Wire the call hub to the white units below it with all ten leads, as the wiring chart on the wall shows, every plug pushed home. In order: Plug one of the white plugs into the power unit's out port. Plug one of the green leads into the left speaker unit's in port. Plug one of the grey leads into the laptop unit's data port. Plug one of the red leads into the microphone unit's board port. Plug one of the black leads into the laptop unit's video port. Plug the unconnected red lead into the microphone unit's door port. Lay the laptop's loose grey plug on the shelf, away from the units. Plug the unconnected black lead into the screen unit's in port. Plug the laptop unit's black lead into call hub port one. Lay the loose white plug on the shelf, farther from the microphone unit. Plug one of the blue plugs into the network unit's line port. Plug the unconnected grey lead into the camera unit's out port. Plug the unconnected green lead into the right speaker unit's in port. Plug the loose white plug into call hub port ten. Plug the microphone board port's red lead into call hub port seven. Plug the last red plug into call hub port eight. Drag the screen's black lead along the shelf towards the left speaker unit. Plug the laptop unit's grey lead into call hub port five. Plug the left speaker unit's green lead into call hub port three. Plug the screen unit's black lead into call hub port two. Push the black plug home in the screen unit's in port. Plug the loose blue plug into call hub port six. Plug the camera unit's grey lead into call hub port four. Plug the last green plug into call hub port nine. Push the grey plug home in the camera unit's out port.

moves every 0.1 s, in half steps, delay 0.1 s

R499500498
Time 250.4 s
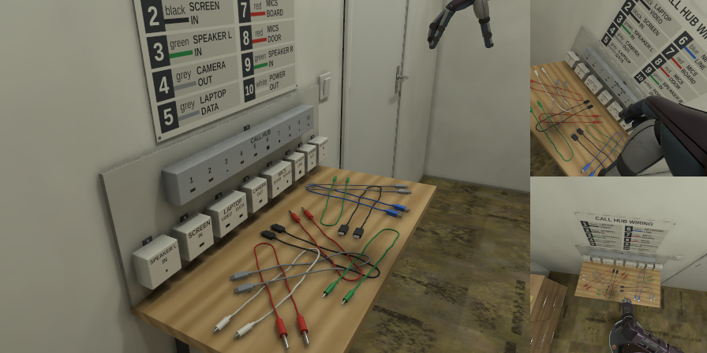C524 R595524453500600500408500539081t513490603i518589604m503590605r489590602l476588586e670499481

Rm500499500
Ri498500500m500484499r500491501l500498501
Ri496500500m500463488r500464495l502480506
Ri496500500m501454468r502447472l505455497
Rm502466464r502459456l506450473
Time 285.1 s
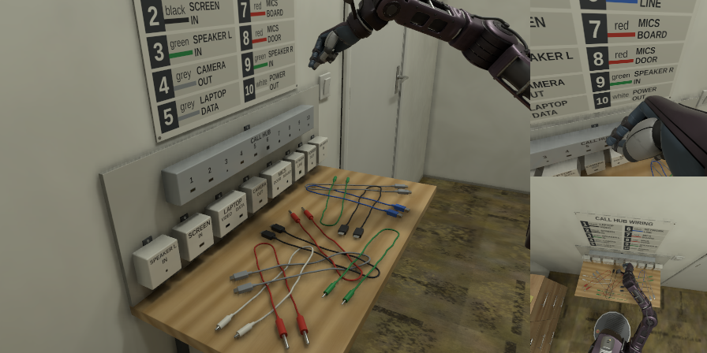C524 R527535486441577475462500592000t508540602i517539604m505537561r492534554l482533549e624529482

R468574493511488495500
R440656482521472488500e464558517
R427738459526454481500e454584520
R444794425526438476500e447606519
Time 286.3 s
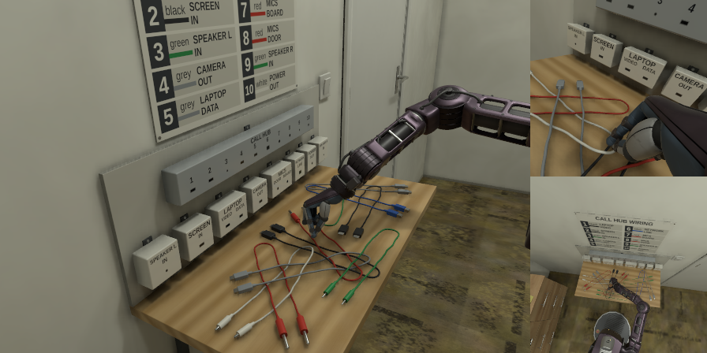C524 R523628453484591462408500539000t508540602i517539604m505537561r492534554l482533549e609565488

hold
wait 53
Rt502495501i501504501
Rt502489501i500509502m500500501r500500501l500500501
Rt502486501i500514502m500500502
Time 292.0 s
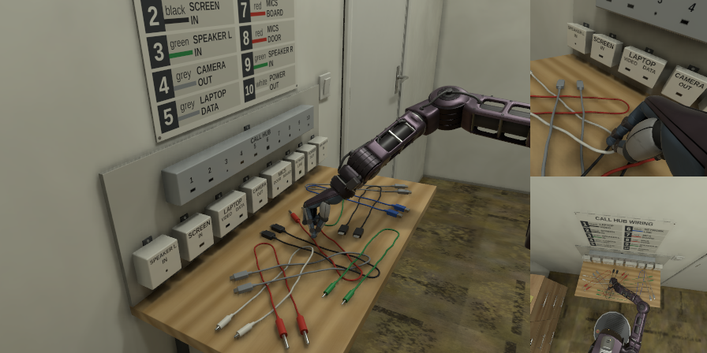C524 R523628453484591462408500539000t508539602i518539604m505537561r492534554l482533549e609565488

Rt501488501i499515502
Rt501494501i499510500
Ri499506499
Rt502500501
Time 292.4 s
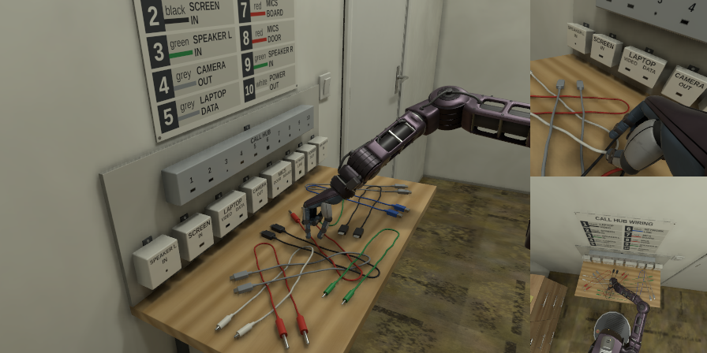C524 R523628453484591462408500539006t509525603i517551608m505537563r492534555l482533550e609565488

Ri499502499
hold
Ri499500500
Rt501500500i498500500
Rt501501500i497499500
R497504488i498499500
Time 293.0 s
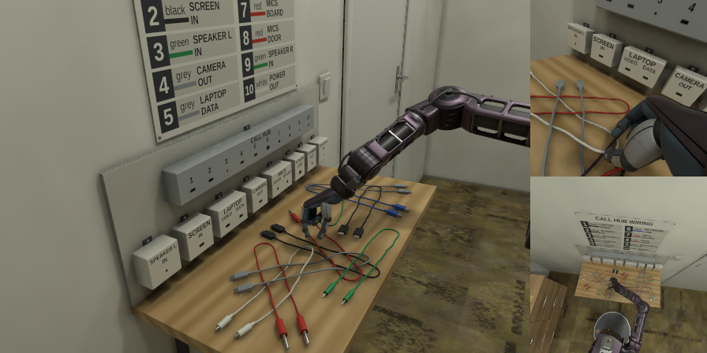C524 R523628453484591462408500539007t511525604i515554606m505537563r492534555l482533550e609565488

R492512479
R489518472
R487520473
R491524476e486538489
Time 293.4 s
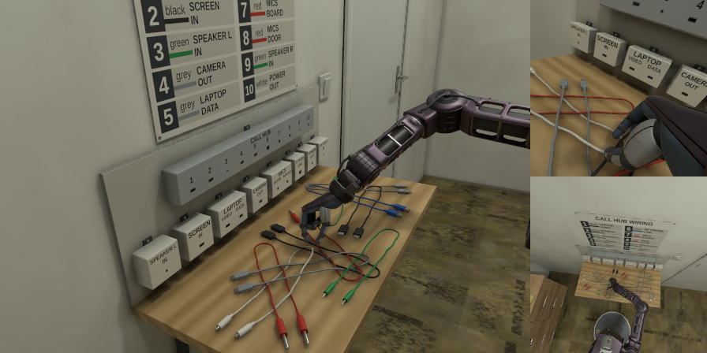C524 R522631450484591462408500539006t512526604i513553606m505537563r492534555l482533550e607567486

R493526481e495548498
R497524488
R499520494e500536500
R500518496
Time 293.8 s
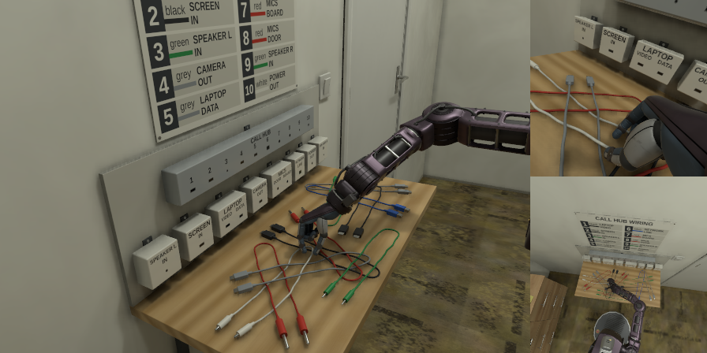C524 R520635447484591462408500539006t512526604i513553606m505537563r492534555l482533550e605575484

R501516497
R499508498
hold
hold
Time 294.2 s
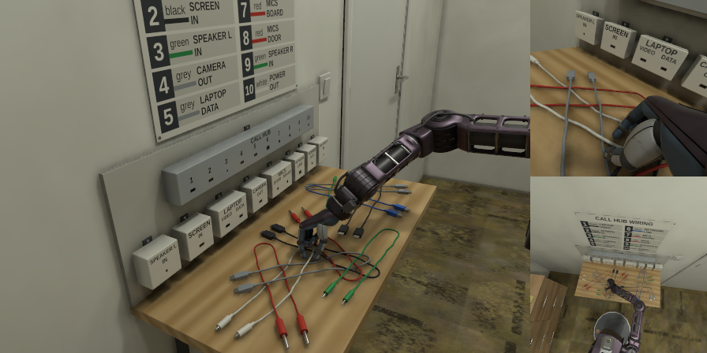C524 R520639446484591462408500539006t512526604i513553606m505537563r492534555l482533550e605579484

hold
hold
hold
hold
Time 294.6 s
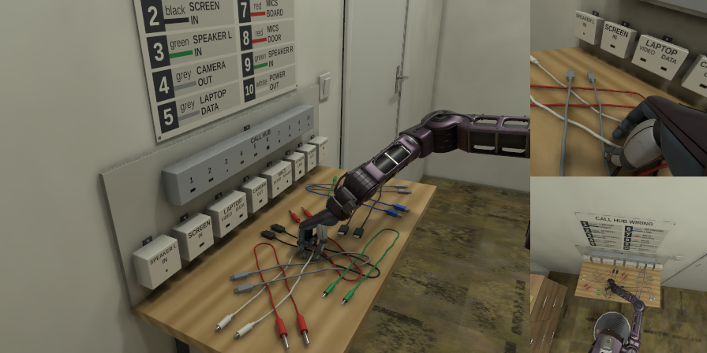C524 R520639446484591462408500539006t512526604i513553606m505537563r492534555l482533550e605579484

Rt501505500i501494500
hold
Rt501505500i501493500
Rt500505500i501494499
Rt500504500i501494499
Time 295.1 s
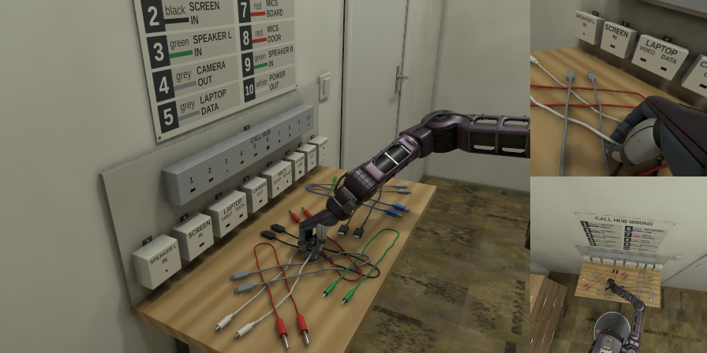C524 R520639446484591462408500539000t513531604i514547606m505537563r492534555l482533550e605579484

Rt500505500i501494499
Rt500506500
Rt500507499i501494498
Rt501511497i501491497
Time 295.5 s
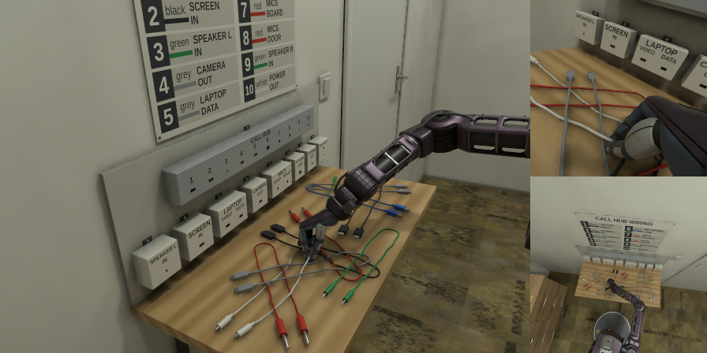C524 R520639446484591462408500539000t513533605i514544606m505537563r492534555l482533550e605579484

Rt503526487i504475487m500500498r500500498l501500499
Rt505538475i508463474m500500497l501500498
Rt507542470i510460468r500500498
Rm500500497r500500498l501500498
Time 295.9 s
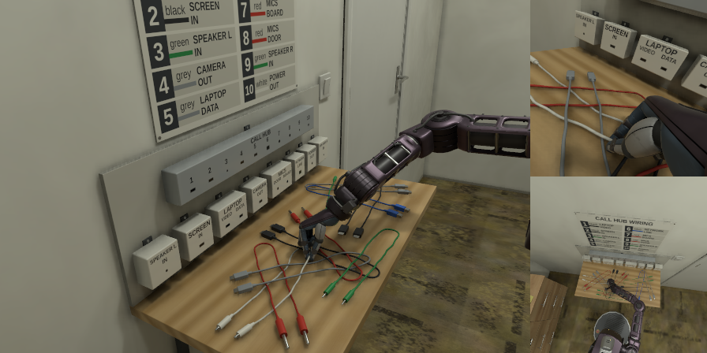C524 R520639446484591462408500539000t513535605i514543605m505537561r492534554l482533549e605579484

Ri510461469r499500498l501500498
Rm500500497r499500498
Rr500500498l500500498
Rm500500497r500500498l500500498
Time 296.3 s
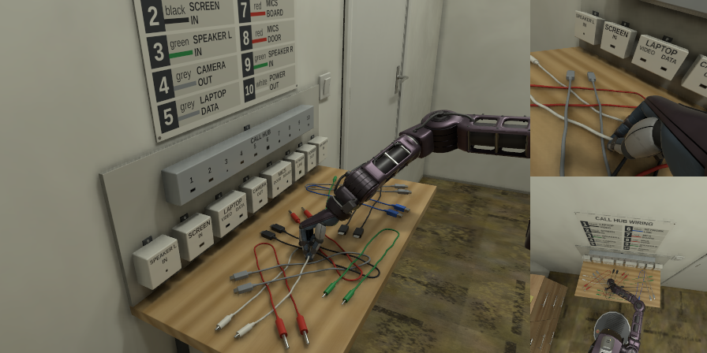C524 R520639446484591462408500539000t513536604i514543605m505537558r492534552l483533547e605579484

Rr500500498
R503494501i510460469m500500498r500501498l500501499
R506484508502502499500m500501498l500501499
R510474513
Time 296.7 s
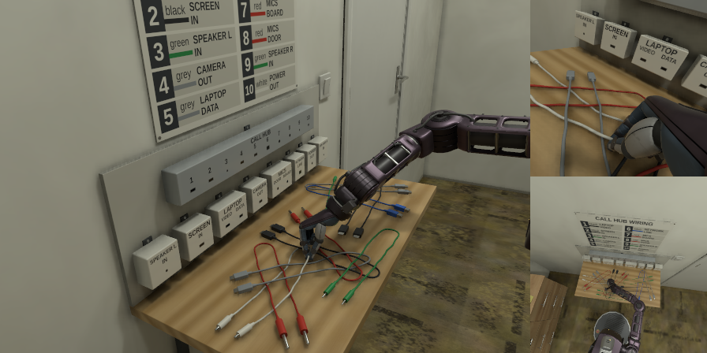C524 R520639446484591462408500539000t513537604i514544605m505537555r492534549l482533545e606579484

R511470515r500501499l500501499
R510478511
R504488505
Rt507540472r499501499l500501499
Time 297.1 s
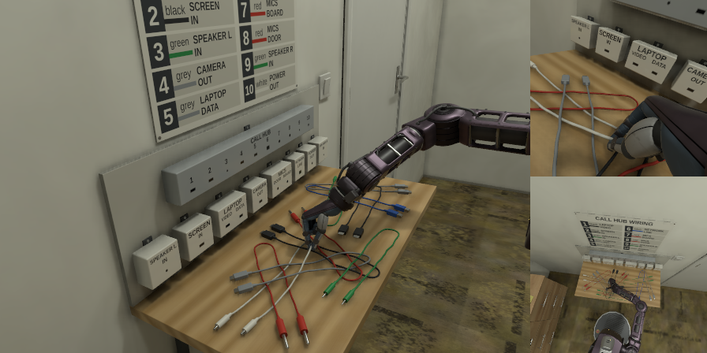C524 R522634449484592463408500540000t513537604i514544605m505538553r492535548l482534543e608575487

hold
hold
hold
hold
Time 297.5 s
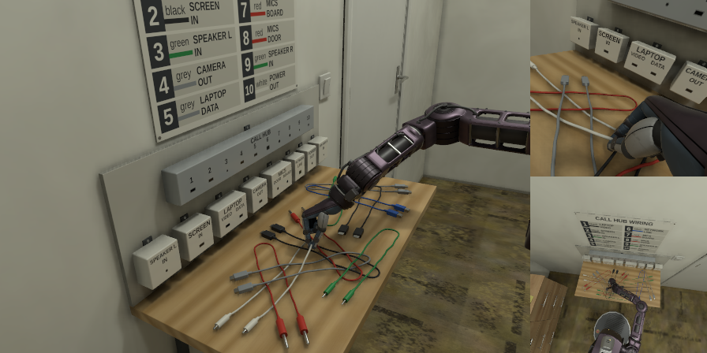C524 R522633449484592463408500539000t513537604i514544605m505538553r491536547l482535542e608575487

hold
R510490515501504502500
R518478533503506501500
R526466550502510499500e532472529
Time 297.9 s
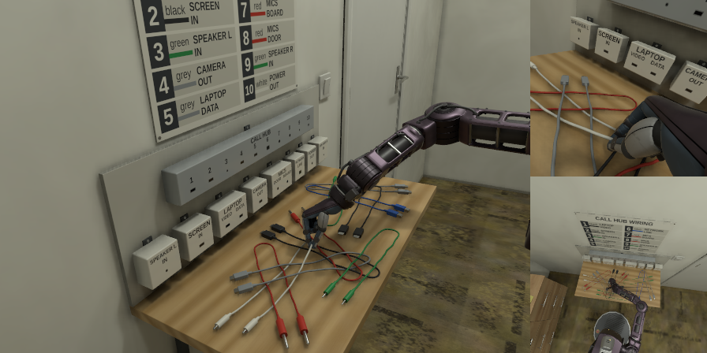C524 R522633450484592463408500540000t513537604i514544605m505538553r491536547l482535542e609575488

R531462556502512499500i510460469e537464531
R533458560502512499500
R533458560502512499500
R531456556500512500500
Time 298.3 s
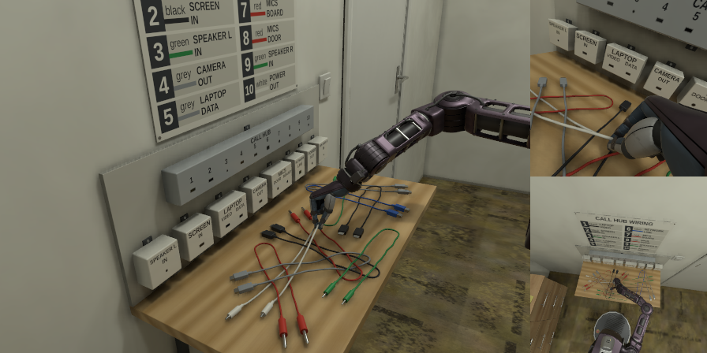C524 R528625462481592466412499547000t513537604i514544605m505538553r491536547l482535542e616568494

R528454555498512501500
R530450554496512502500
R530448554496514502500e548468522
R529446552497514504500e546468518
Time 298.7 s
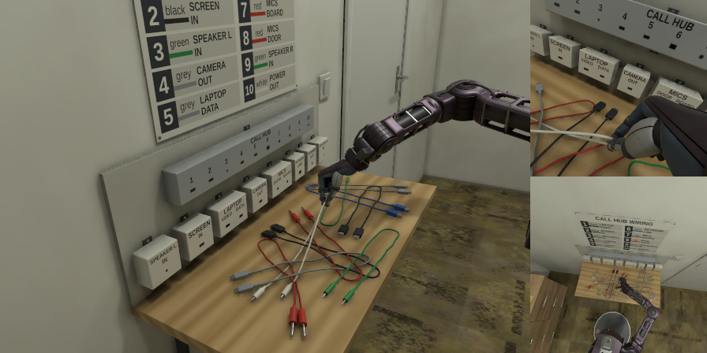C524 R534616474477591466416499555000t512537604i514544605m505538553r491536547l482535542e626563500

R528446549495514504500e545472516
R527442547494514505500e544476514
R525440543494514505500e541476512
R522434536494514505500e537474507
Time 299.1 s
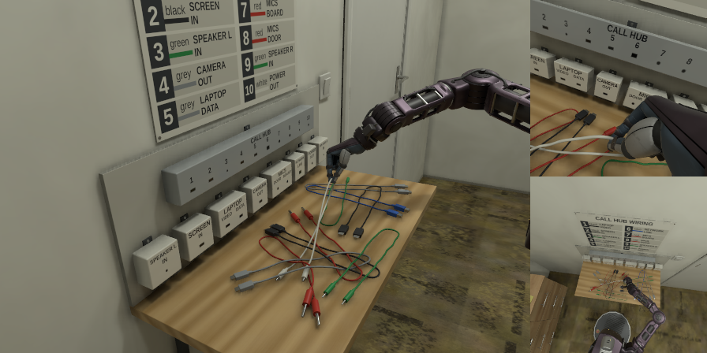C524 R539607483472590466421499562000t512537604i514544605m505538553r491536547l482535542e635557503

R518428529494516505500i510460469e532468502
R511426519494516505500
R508420512494516505500
R504420503496516506500
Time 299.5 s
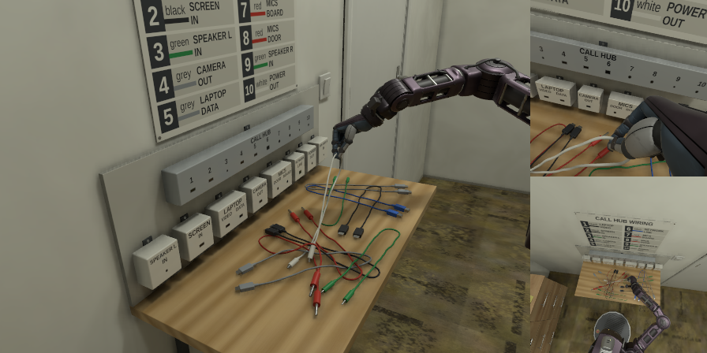C524 R543591491464587465429499571000t512537604i514544605m505538553r491536547l482535542e642552504

R502418495496516506500
R498420487496516506500
R494422483495516504500e497456479
R492422479496516506500
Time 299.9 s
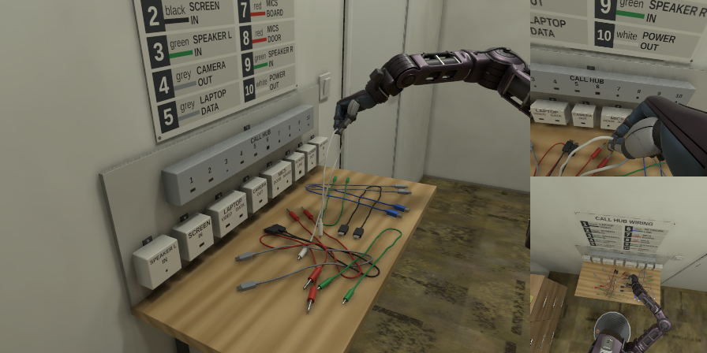C524 R543575491457584467438499578000t512537604i514544605m505538553r491536547l482535542e643545502

R491422476496514506500
R492422475498514505500
R492424473497514504500
R490424474498514505500i510460469
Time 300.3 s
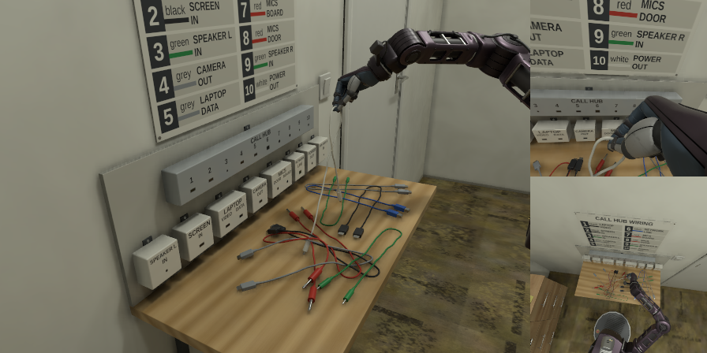C524 R542559487450581469446499584000t512537604i514544605m505538553r491536547l482535542e641536497

R491426476496514506500e486460467
R491434477498512505500e489462468
R493446481497510504500
R494452483497508504500
